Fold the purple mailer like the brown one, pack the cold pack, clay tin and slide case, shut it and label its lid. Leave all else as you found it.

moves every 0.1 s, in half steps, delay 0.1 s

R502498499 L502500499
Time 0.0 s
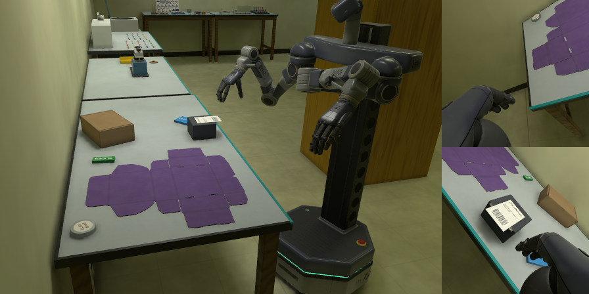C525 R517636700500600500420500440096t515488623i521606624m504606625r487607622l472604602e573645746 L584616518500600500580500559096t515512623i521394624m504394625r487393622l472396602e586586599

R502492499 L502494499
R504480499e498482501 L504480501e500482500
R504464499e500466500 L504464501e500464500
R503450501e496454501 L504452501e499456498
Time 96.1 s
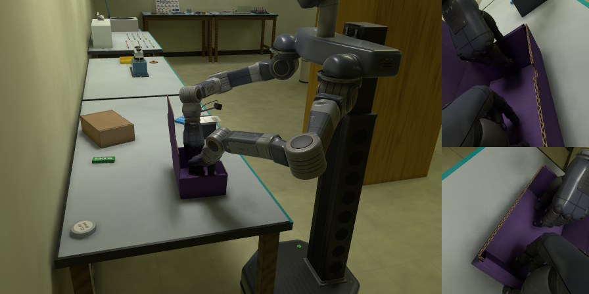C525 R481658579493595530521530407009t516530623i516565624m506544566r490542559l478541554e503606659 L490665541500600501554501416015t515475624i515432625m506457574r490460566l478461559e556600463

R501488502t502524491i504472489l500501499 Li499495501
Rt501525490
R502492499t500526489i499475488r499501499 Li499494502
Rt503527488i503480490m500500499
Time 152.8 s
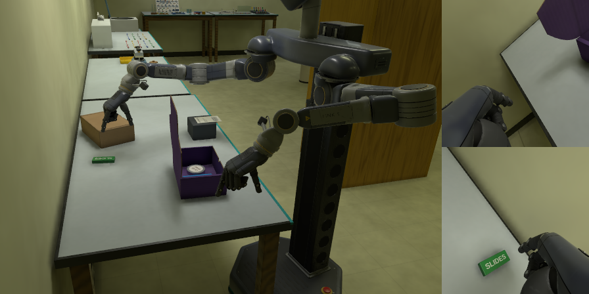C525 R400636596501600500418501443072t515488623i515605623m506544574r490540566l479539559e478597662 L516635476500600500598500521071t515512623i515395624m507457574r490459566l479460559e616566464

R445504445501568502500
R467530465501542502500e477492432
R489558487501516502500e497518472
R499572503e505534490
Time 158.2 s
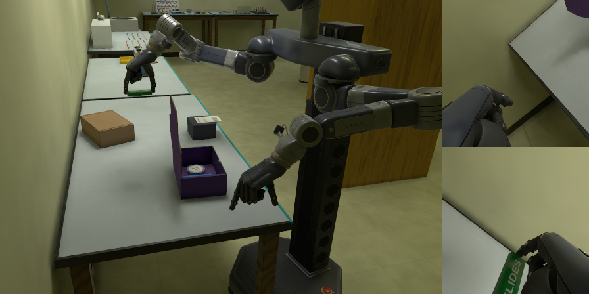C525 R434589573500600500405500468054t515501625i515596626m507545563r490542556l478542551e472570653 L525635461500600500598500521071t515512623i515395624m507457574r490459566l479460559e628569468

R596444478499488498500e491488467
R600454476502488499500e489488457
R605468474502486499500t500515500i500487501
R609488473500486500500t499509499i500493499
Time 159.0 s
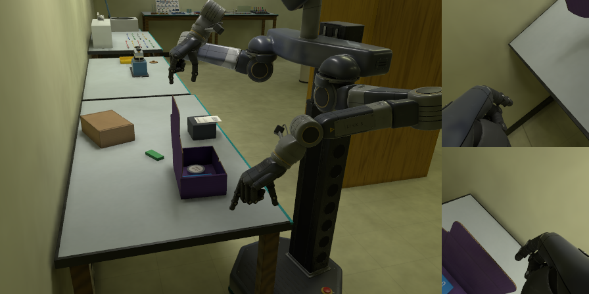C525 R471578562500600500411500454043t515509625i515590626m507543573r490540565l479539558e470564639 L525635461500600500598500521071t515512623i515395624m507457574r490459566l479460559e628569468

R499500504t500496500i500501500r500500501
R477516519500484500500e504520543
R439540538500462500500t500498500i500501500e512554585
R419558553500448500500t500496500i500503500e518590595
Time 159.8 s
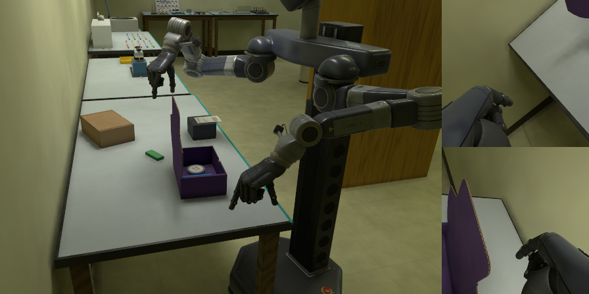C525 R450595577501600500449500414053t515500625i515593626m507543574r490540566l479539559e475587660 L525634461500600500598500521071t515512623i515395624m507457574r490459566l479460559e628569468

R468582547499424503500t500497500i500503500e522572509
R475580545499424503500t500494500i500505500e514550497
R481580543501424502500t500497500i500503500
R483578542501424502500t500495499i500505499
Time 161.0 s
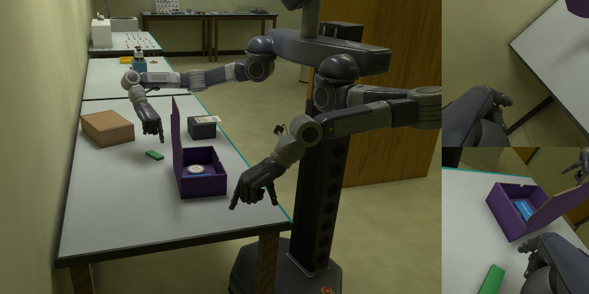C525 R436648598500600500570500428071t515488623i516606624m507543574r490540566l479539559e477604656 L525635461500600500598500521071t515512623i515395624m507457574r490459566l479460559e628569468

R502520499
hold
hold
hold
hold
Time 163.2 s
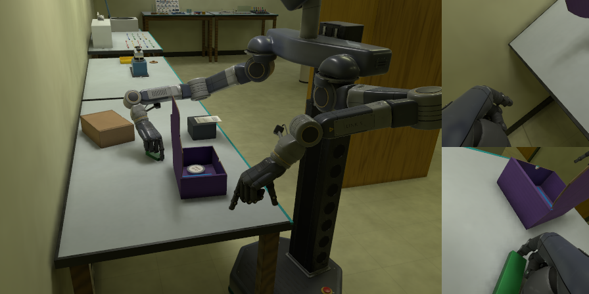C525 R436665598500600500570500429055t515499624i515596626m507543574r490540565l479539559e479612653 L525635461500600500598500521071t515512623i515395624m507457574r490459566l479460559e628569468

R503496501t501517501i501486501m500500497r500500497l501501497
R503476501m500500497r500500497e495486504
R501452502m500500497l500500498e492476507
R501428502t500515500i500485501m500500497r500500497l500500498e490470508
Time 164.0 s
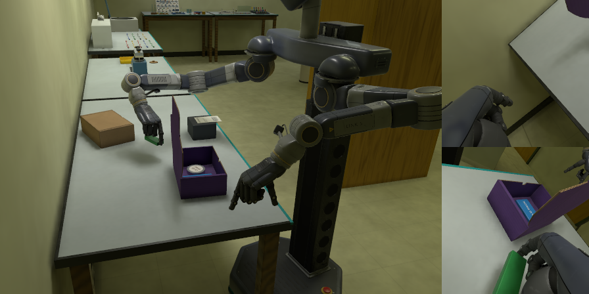C525 R436646598500600500570500429054t515500624i515595625m507543566r490540558l479540553e477604656 L525635461500600500598500521071t515512623i515395624m507457574r490459566l479460559e628569468

R503482501m500501498r499501499l500501499e495490498
hold
hold
Rm500501499r500501499
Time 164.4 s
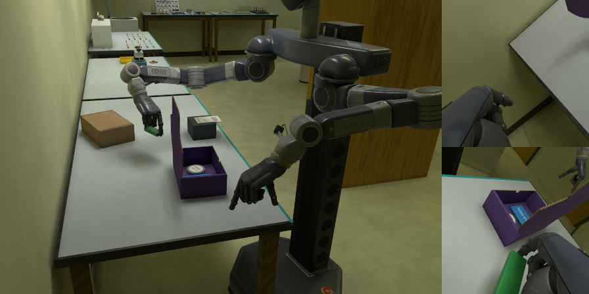C525 R437639598500600500570500429054t515500624i515595625m507544563r490542557l478541551e476601657 L525635461500600500598500521071t515512623i515395624m507457574r490459566l479460559e628569468

hold
hold
R502500499
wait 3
B498502495
B494508482
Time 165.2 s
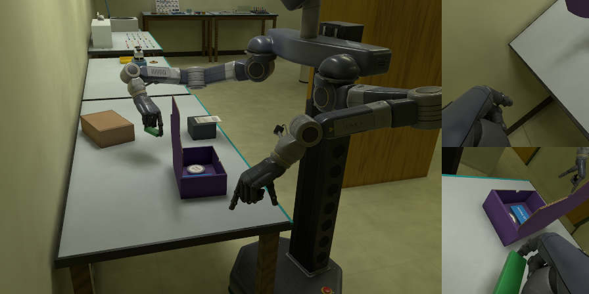C525 R437639598500600500570500429055t515500624i515595625m507545563r490542556l478541551e476601656 L525635461500600500598500521071t515512623i515395624m507457574r490459566l479460559e628569468

B489515465
B485522450
B482526441
B481527440
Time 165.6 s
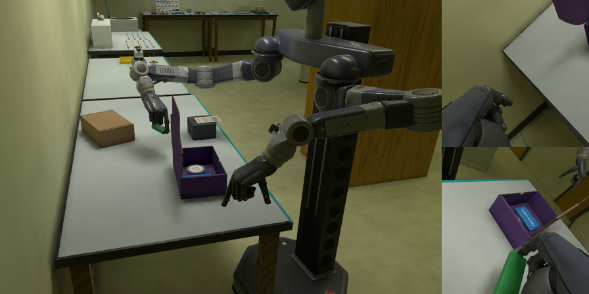C525 R444639609500600500563500422055t515500624i515595625m507545563r490542556l478541551e490601663 L519635464500600500599500512071t515512623i515395624m507457574r490459566l479460559e623569461

B483524447
B487518459
B493510476
hold
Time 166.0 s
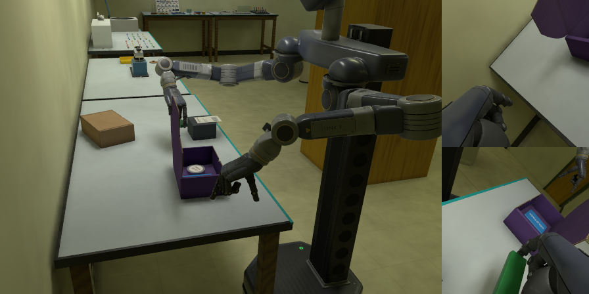C525 R461639624500600500550500413055t515500624i515595625m507545563r490542556l478541551e514601671 L512635469500600500600500496071t515512623i515395624m507457574r490459566l479460559e612569451

hold
hold
hold
hold
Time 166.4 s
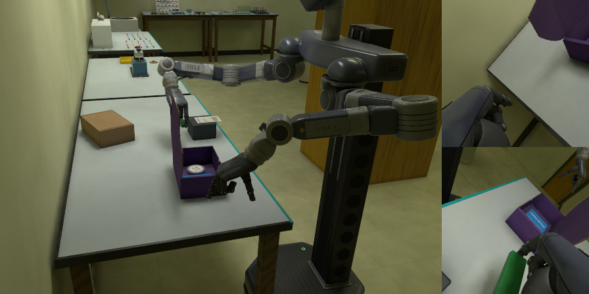C525 R461639626500600500549500413055t515500624i515595625m507545563r490542556l478541551e516601671 L510635470500600500600500494071t515512623i515395624m507457574r490459566l479460559e611569450

hold
hold
hold
R528498465500516500500
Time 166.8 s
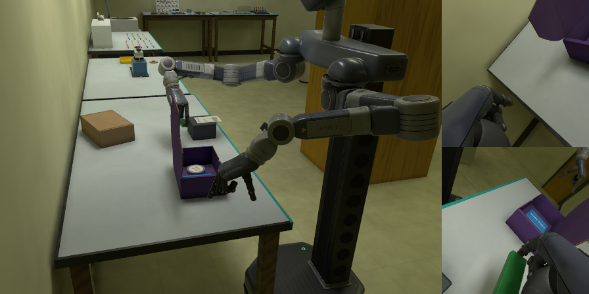C525 R462639626500600500549500413055t515500624i515595625m507545563r490542556l478541551e516601672 L510635470500600500600500494071t515512623i515395624m507457574r490459566l479460559e611569450

R557496425500534500500
R566496410500542500500e539542521
R560494405498544501500e529532511
R551496402498544501500e517528500
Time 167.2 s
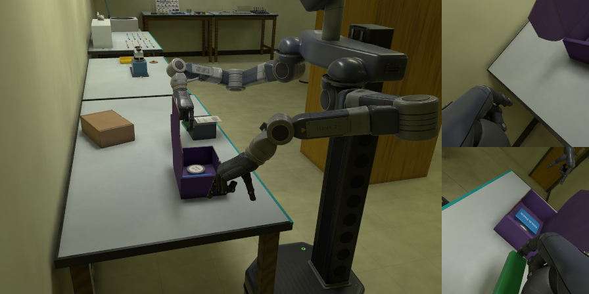C525 R471639613500600501530501405055t515500624i515595625m507545563r490542556l478541551e522608675 L510635470500600500600500494071t515512623i515395624m507457574r490459566l479460559e611569450

R544496400498544501500e506522492
R540498400498546501500e492514484
R536496397498548501500e481506475
R531496394497550499500e466500463
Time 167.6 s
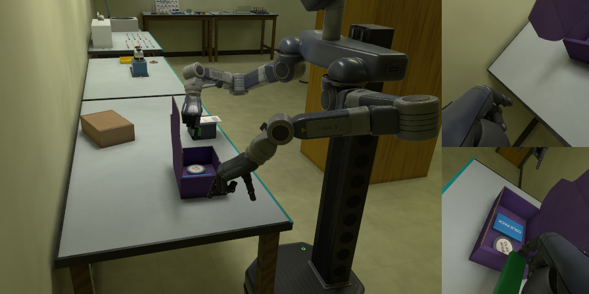C525 R480638591500600501497501400055t515500624i515595625m507545563r490542556l478541551e523612674 L510635470500600500600500494071t515512623i515395624m507457574r490459566l479460559e611569450

R525496394497550499500
R519496394500552500500
R514496394500556500500
R510496393500562500500
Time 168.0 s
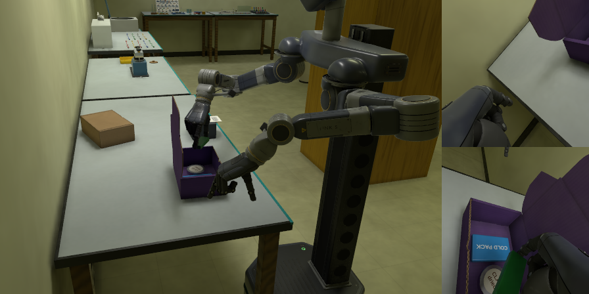C525 R485638567500600501460501408055t515500624i515595625m507545563r490542556l478541551e513611663 L510635470500600500600500494071t515512623i515395624m507457574r490459566l479460559e611569450

R506496394498566501500
R504494401498568501500e458480366
R504494412498572501500e472476362
R506494430499572503500e487480369
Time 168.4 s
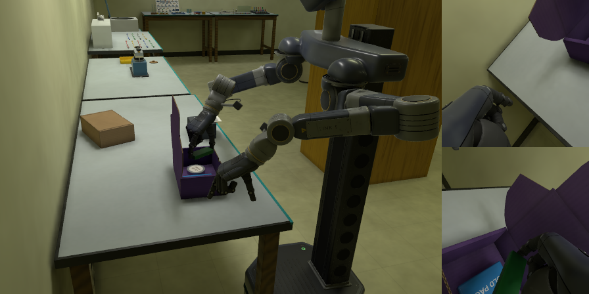C525 R486637544501600500422501437055t515500624i515595625m507545563r490542556l478541551e501607637 L510635470500600500600500494071t515512623i515395624m507457574r490459566l479460559e611569450

R508500449501566502500e501490387
R505530473500542500500e508506438
R502562493
R499578504
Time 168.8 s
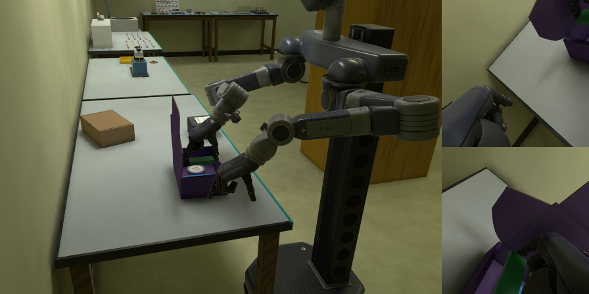C525 R487638532500600500403500475055t515500624i515595625m507545563r490542556l478541551e500605614 L510635470500600500600500494071t515512623i515395624m507457574r490459566l479460559e611569450

R500576506498500501500
R503570503e512530511
R503562501e510522505
R501548502
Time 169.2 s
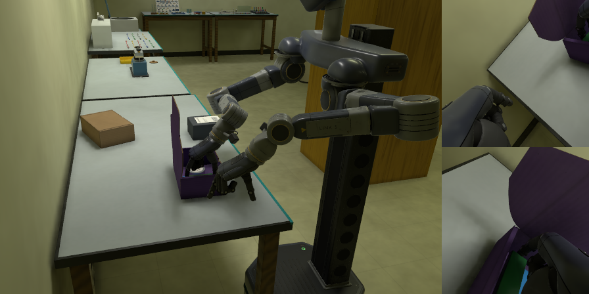C525 R487656532500600500402500478055t515500624i515595625m507545563r490542556l478541551e503613616 L510635470500600500600500494071t515512623i515395624m507457574r490459566l479460559e611569450

R501536502t500512501i501489501
R501518502t500504501i500496501
Rt500499500i500501500
Rt500498500i500502500
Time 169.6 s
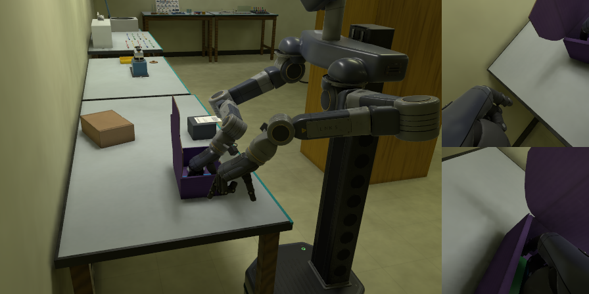C525 R487664532500600500402500478056t515500624i515595625m507545563r490542556l478541551e505617617 L510635470500600500600500494071t515512623i515395624m507457574r490459566l479460559e611569450

Rt500497500i500503500
Rt500496500i500504500
Rt500492499i500506499m500499505r500500503l500499502
Rm500498507r500499504l500498505
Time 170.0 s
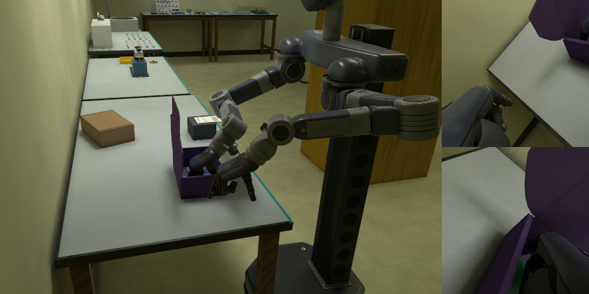C525 R487664532500600500402500478061t515496624i515600625m507545563r490542556l478541551e505617617 L510635470500600500600500494071t515512623i515395624m507457574r490459566l479460559e611569450

Rm500499508r500500505l500499504
Rm500500506r500500504
Rm500500504r500500503l501500502
Rm500500503
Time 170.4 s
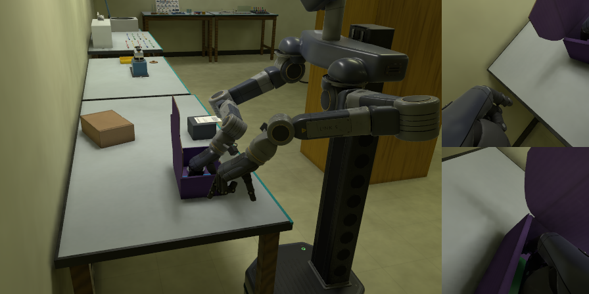C525 R487664532500600500402500478069t515490623i515604624m507544571r490542561l478540556e505617617 L510635470500600500600500494071t515512623i515395624m507457574r490459566l479460559e611569450

Rr500500502l500500502
Rr500500502l500500502
hold
Rr500499501
Rr500499501l501500501
R501498504
Rr500499501l500499501
hold
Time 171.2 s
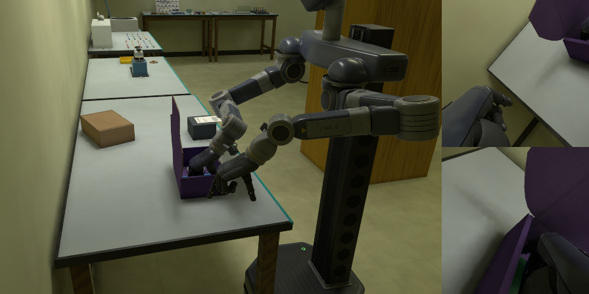C525 R487664532500600500402500478069t515490623i515604624m507544574r490541566l479540559e505617617 L510635470500600500600500494071t515512623i515395624m507457574r490459566l479460559e611569450

hold
R501472504 L470486523523486500500t500488501i500508501
R501444504t500508501i500496501 L437474543547470501500t500484501i500512501
R501426502t500515501i500488501e484464491 L423472552554464505500t500486501i500512501e442524486
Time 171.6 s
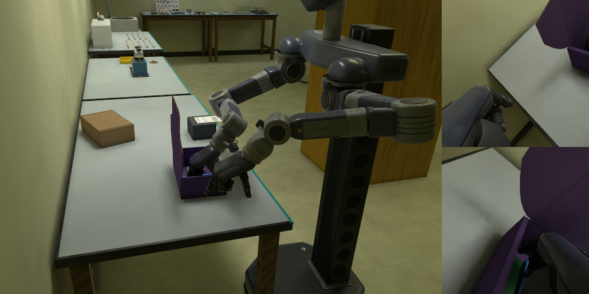C525 R487660532500600500402500478069t515490623i515604624m507544574r490540566l478539560e505616617 L506633473499599512600500502062t515505624i515400626m507457574r490459566l479460559e609570449

R500416500t500514501i500487501e481456488 L425472553554464509500t500488500i500507499e450524490
R503404501t500511500i500489500e482454485 L430472554553466513500t500487500i500509499e458528493
R507402508t500512500i500490500e485456488 L430472554552466516500t500487500i500511500
R529426536t500513500i500489500e489474512 L430474554551464519500t500489500i500512500
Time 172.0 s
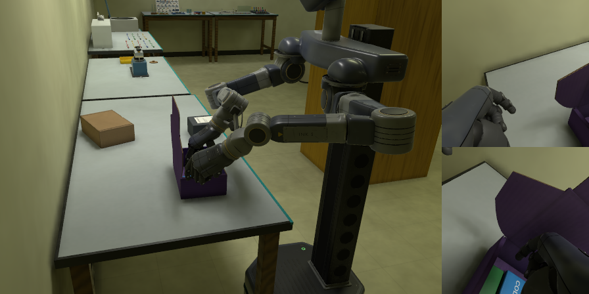C525 R487641532500600500402500478045t515506625i515589626m507544574r490540566l478539560e501608615 L489627486485586549596500528038t515488625i515414625m507457574r490459566l479460559e598575447

R552456567501500502500t500512500i500489500 L435478552547466520500t500491500i500512500
R560466583499500503500t500509500i500489500e495500548 L461484535530480515500t500492500i500512500
R559462585499500503500t500508500i500488500e488472553 L488492515t500502500i500502500
R554454583501500502500t500507500i500494500e482436553 Lt500496499i500506499m500500499r500500499l500500499
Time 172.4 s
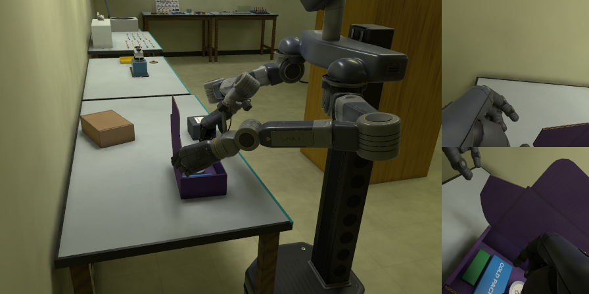C525 R497630546498600499403498478024t515520625i515575626m507544574r490540566l478539560e499604621 L477622495466567566589500546020t515477625i515428626m507457574r490459566l479460559e591579447

R546446579501500504500t500503500i500495500e483412550 Lt500496500i500504500m499500500r500501500l500501500
R530432570i500497499e488396557 Lt500496500
R512420559499502503500t501505499i501492499m500500499r500500499l501501499 Lt499500500i499500500m500500501r500500501
R488412538499502504500t500502500i500499500m499500500r500501500l501500500e511376556 Lt500494499i500507499m500500499r500499499
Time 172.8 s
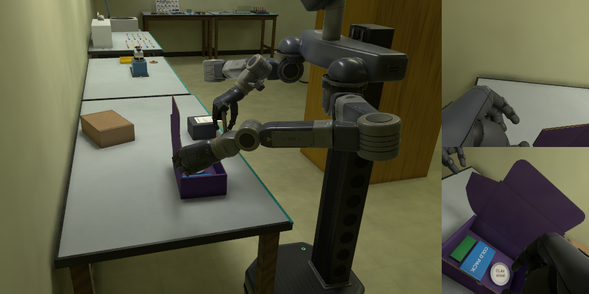C525 R505617561495600499403495478016t515525625i515568625m507544574r490540566l478539560e496587633 L477622495466567566589500546015t515475624i515432626m506457574r490460566l479461559e591579447

R463412517499500504500t500501500r500501500e519374555 Lt499500500i500501500m500500501r500499500
R446412497499500504500m500500501r500500501e516426535 Lt501496499i501505499m500499500r500500499
R435420484499500504500e508464512 Lt500501500i500498500r500500501
R426430477499500504500e506472498
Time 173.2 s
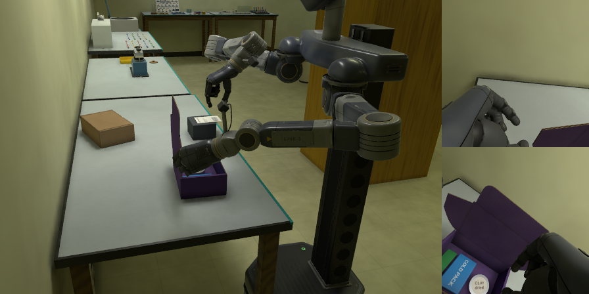C525 R498600564492600498403491478014t515527625i515567626m506544574r490541566l479539560e499566642 L477622495466567566589500546012t515473624i516434625m506457574r490459566l479461559e591579447

R421438472498500505500 Lt500502501m500500501
R417448469498500507500
R414458470498500507500
R410478478497500510500e498500488
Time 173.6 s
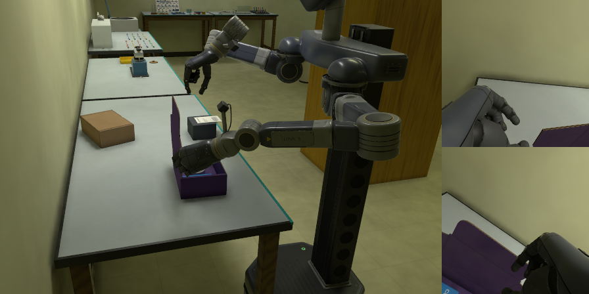C525 R478585557488599498403488478014t515526625i515567626m507544574r490540567l479539560e500561640 L477622495466567566589500546014t515474625i516433625m506456575r490460566l479461559e591579447

R413498488497500510500e497508499
R446504497498500507500
R482504502
hold
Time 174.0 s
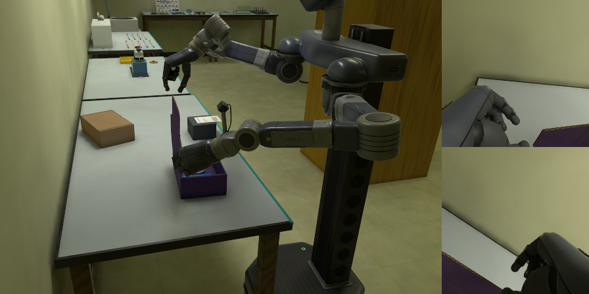C525 R463584555484599497404483478014t515526625i515567626m507544574r490540567l479539560e499561638 L476622495466567566589500546014t515474625i516433625m506456575r490460566l479461559e591579447

L503498503500498500500
hold
hold
R503518501
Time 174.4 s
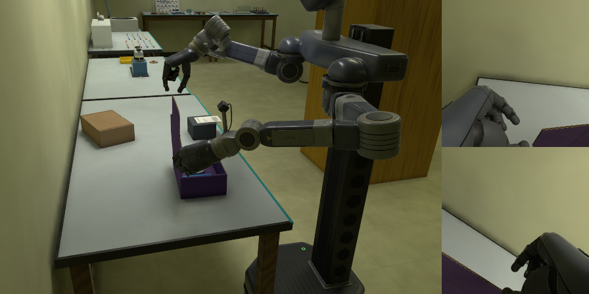C525 R463584555483599497404483478014t515526625i515567626m507544574r490540567l479539560e499562638 L477622495465567566588500547014t515474625i516433625m506456575r490460566l479461559e591578447

R503538501499500498500t500505500i500495500
R501544504501500496500t500506500 L503498501
R501544504t500504499i500496499r500500499
R503544501499500498500t501513496i502488496m500500498r500500497l500501498e498518505
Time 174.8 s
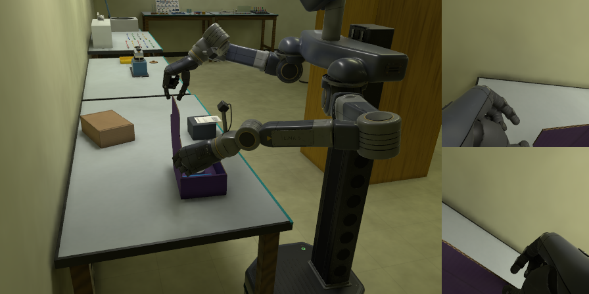C525 R463592555485599497404485478008t515531625i515563626m507544574r490540567l479539560e498566639 L477622495465567566588500547014t515474625i516433625m506456575r490460566l479461559e591578447

R503540501499500498500t500504499i501495499m500500499r500500499l500500499
R501524504t501513496i502487496m500500498r500500498l500500498
Rt499498502i499502502m500500501r500500501l500500501
Rt499496502i499504502
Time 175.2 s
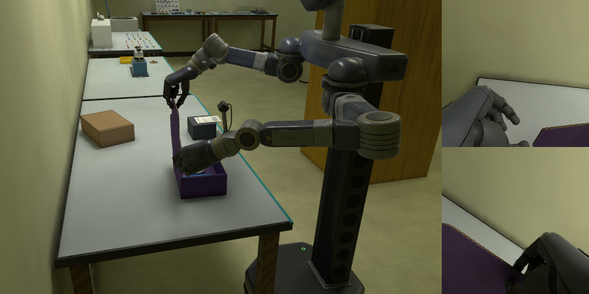C525 R463599555486599497403486478000t516539622i517554623m507544573r490540564l479539558e498569640 L477622495465567566588500547014t515474625i516433625m506456575r490460566l479461559e591578447

R503498501t501506498i501494498m499500500r499500500l500501500
Rt503524490i505477489m500500497r500500497l500500498
Rt504532483i506469482l501500497
Rt504529485i506472484m500500497r500500497l501500497
R505498502501500502500m500500497r500500497
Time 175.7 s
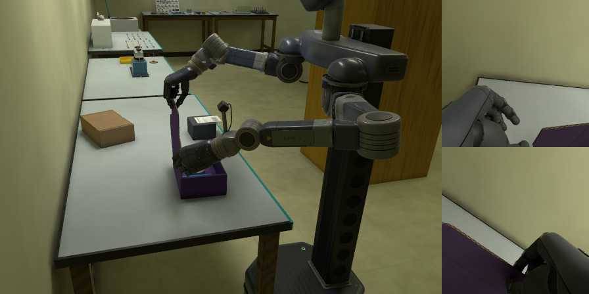C525 R463599555486599497403486478000t516541622i517553623m506544572r490540564l479539558e498569640 L477622495465567566588500547014t515474625i516433625m506456575r490460566l479461559e591578447

R515500506497500516500m500500497l500500498
R524502509493500530500m500500497r500500497l500500498
R531504510491500537500m500500497l500501498
R531506510491500537500e503502514
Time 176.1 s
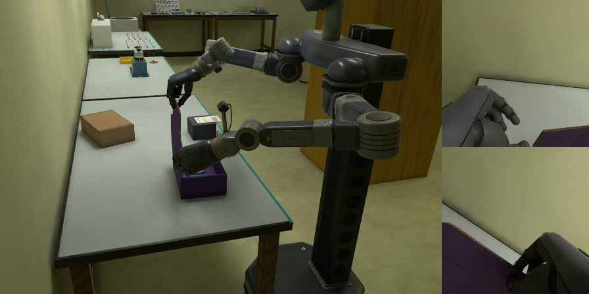C525 R465599555475597495406474479000t516542622i517553624m506544568r490540560l479540554e498570642 L477622495465567566588500547014t515474625i516433625m506456575r490460566l479461559e591578447

R529510509491500537500m500500497r500501498l500501498e501500510
R529512509491500537500
R529516509491500537500
R529518509491500537500t503525487i506471483m500501498r500501499l500501499
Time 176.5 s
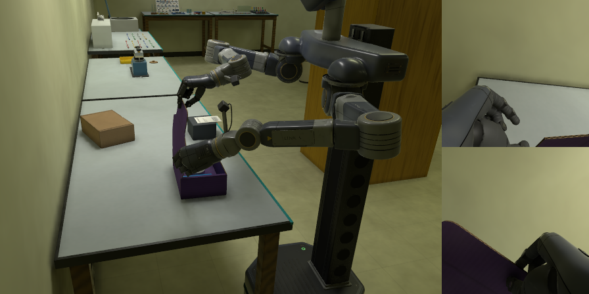C525 R471600556449585489417447481000t516543622i517554624m507544565r490541558l478541552e499570643 L477622495465567566588500547014t515474625i516433625m506456575r490460566l479461559e591578447

R527520510491500535500
R526524508491500535500e493514468
R524528509493502536500i506470482r499501499
R522534507493502536500
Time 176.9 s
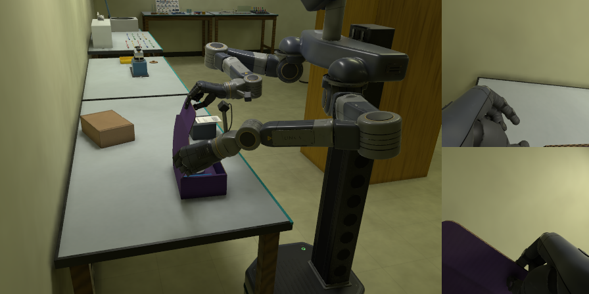C525 R476602557427566483435425486000t515543621i517555624m507545563r490542557l478542551e497573639 L477622495465567566588500547014t515474625i516433625m506456575r490460566l479461559e591578447

R517540507493500536500
R513546506495500534500t504522489r500501500e496554463 Le497500499
R508554504494502532500e501590485
R501562502495502529500t504521488e510608503
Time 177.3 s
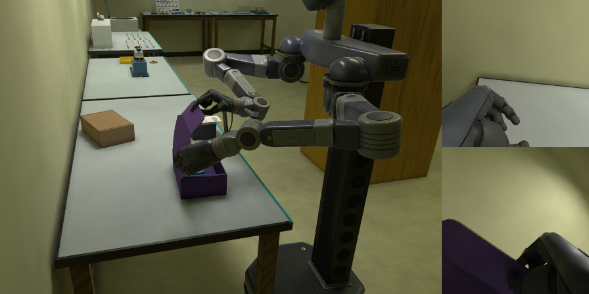C525 R481606558412542479459409492000t515547620i516557625m507545563r490542556l478542551e496580631 L477622495465567566588500547014t515474625i516433625m506456575r490460566l479461559e591578447

R490562501498502524500e515592512
R487550498500500517500t503519490i504475488e515566514
R491514499502500499500t501508497i501492498e511536526
R494478502508502480500t500501499i500501500e507510538
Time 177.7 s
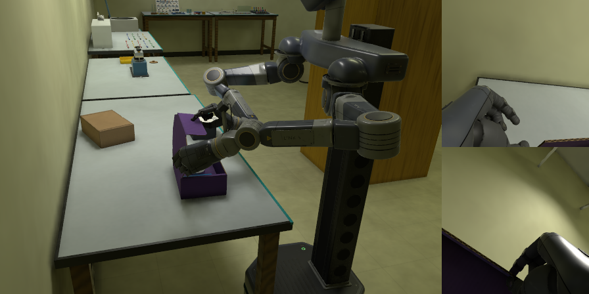C525 R480615558405523478478403496000t515543622i517557625m507545563r490543556l478542551e498599632 L477622495465567566588500547014t515474625i516433625m506456575r490460566l479461559e591578447

R492456501510502469500t500500499i500502500e508504542
R494444500511502464500t500498499i500503499e509510539
R523438507509500465500t500496500i500503500e515534520
R550438521507498464500t500488502i499508500m500499505r500498503l501498502e520556504
